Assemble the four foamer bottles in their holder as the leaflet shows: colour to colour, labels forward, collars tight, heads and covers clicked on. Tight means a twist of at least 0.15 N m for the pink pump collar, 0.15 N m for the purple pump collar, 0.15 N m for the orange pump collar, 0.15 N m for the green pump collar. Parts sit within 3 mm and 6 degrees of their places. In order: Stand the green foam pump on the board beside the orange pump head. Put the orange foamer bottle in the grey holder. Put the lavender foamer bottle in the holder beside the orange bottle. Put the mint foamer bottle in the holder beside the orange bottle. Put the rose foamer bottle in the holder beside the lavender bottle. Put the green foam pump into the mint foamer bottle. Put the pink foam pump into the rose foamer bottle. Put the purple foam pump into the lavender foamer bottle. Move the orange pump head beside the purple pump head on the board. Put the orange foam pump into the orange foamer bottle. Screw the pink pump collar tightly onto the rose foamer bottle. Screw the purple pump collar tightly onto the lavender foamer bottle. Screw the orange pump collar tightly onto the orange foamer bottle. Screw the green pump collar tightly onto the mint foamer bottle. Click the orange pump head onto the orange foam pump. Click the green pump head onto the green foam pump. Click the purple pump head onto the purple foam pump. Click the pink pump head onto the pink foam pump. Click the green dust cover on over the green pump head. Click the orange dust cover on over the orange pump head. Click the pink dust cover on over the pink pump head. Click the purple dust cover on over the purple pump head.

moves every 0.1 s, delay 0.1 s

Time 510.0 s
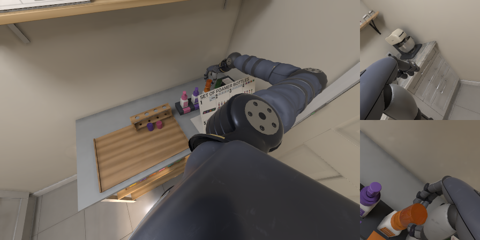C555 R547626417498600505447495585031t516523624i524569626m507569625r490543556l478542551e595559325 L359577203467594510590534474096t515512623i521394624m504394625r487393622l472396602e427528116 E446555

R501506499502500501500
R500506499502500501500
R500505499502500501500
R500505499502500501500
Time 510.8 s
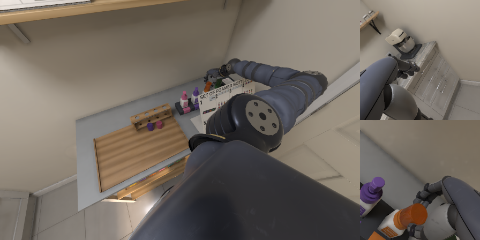C555 R548630417496600509447490584031t516523624i524569626m507569625r490543556l478542551e595560324 L359577203467594510590534474096t515512623i521394624m504394625r487393622l472396602e426528116 E446555

R500501501
R499500501
R498500501
R499500502
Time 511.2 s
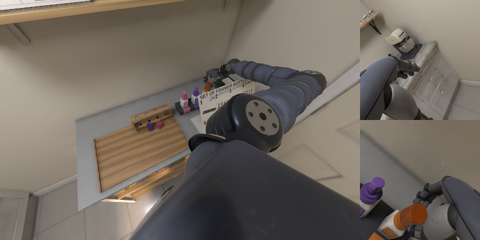C555 R547630418496600509447490584031t516523624i524569626m507569625r490543556l478542551e595560325 L359577203467594510590534474096t515512623i521394624m504394625r487393622l472396602e426528116 E446555

R500501502498500499500
R500501502496500498500
R499501502495500498500t501522494
R499501502496500498500
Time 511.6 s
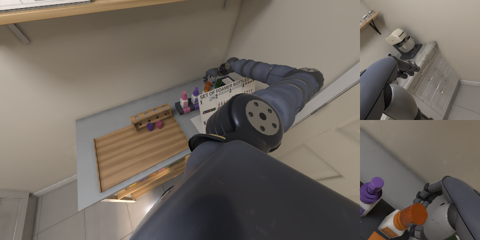C555 R547631418498600504447496585031t516523624i524569626m507569625r490543556l478542551e593559328 L359577203467594510590534474096t515512623i521394624m504394625r487393622l472396602e426528116 E446555

R500501501497500498500
R500501500
hold
R500500500
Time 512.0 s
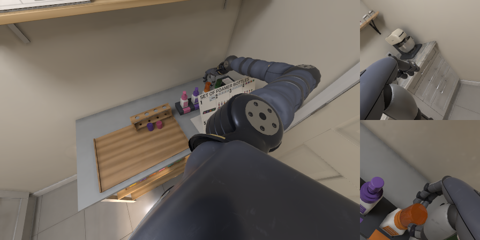C555 R547631418500600501447499585031t515523624i524569626m507569625r490543556l478542551e592558329 L359577203467594510590534474096t515512623i521394624m504394625r487393622l472396602e426528116 E446555

hold
hold
R500502500
R500503500
R500504500
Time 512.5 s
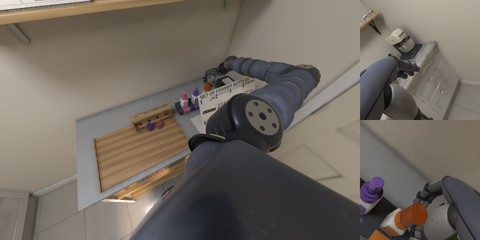C555 R547632419500600501447499585031t515523624i524569626m507569625r490543556l478542551e592558330 L359577203467594510590534474096t515512623i521394624m504394625r487393622l472396602e426528116 E446555

R500505500499500500500
hold
R501504500
hold
hold
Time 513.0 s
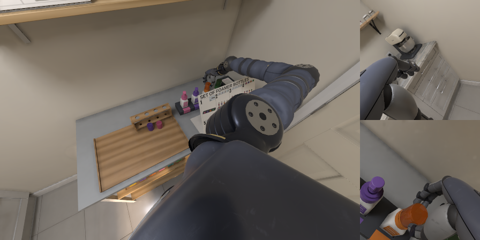C555 R547632419499600501447499585031t515523624i524569626m507569625r490543556l478542551e591558330 L359577203467594510590534474096t515512623i521394624m504394625r487393622l472396602e427528117 E446555

R500501501500500500500
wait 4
R500500500
hold
hold
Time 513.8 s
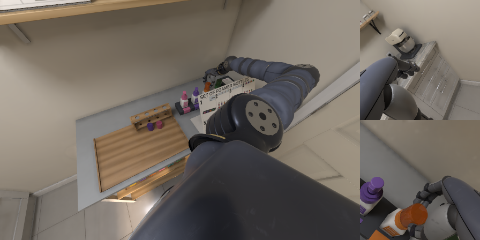C555 R547632419499600501447499585031t515523624i524569626m507569625r490543556l478542551e592558330 L359577203467594510590534474096t515512623i521394624m504394625r487393622l472396602e426528116 E446555

hold
hold
R500501500t501512497i499493498m500494498
R500503500t500501500i500499500m500499500
R501504499t500499500i500501500m500501500
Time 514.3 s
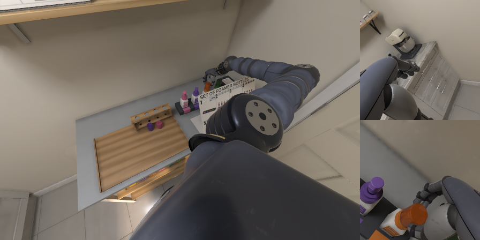C555 R547632419499600501447499585033t515521624i524569625m507569625r490543556l478542551e591558330 L359577203467594510590534474096t515512623i521394624m504394625r487393622l472396602e426528116 E446555

R501504499t500498500i500503500m500503500
Rt500497500i500504500m500504500
Rt500494500i500508500m500508500r500499502l500499501
Rt500492500i500510500m500510500r500498504l501498503
